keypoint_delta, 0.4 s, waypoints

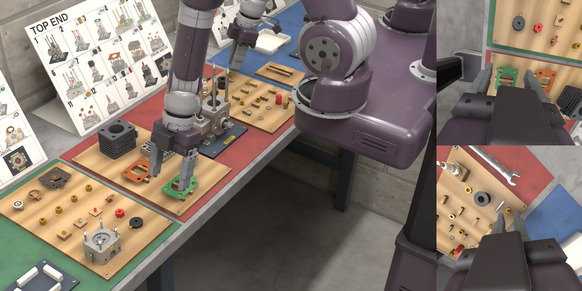R 64 854 1563, -25 97 -6, -25 -1 97, 22. L -90 837 1016, -15 97 -21, -82 0 58, 70. Base. Camera 1771, 1 59 80, 100 -2 0

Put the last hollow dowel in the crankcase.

R499527499501500499501501499 L500500500 B500500500
